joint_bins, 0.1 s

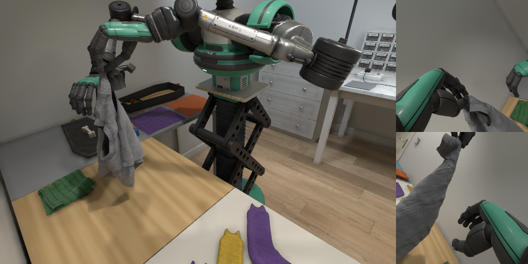R joints 119 52 -133 111 -23 -12 124, 562 -85 1046, 42 36 -83, 63 54 55, 34, tips 15 22 125, 21 71 126, 4 71 125, -13 72 121, -27 74 110. L joints 80 57 -60 116 60 -43 31, 555 82 1207, 47 -33 -82, -67 47 -57, 0, tips 15 -44 122, 21 -57 126, 4 -54 124, -12 -51 122, -28 -53 109. Torso joints 304. Base. Camera 772 617 1330, -59 -63 -50, -71 70 -5

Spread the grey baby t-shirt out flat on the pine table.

128 137 128 135 125 124 126 106 128 128 128 128 128 128 128 128 128 128 128 128 128 128 128 128 128 128 128 128 128 128 0 128 128 128 128 128 128 128 128 128 128 128 128 128 128 128 128 128 128 128
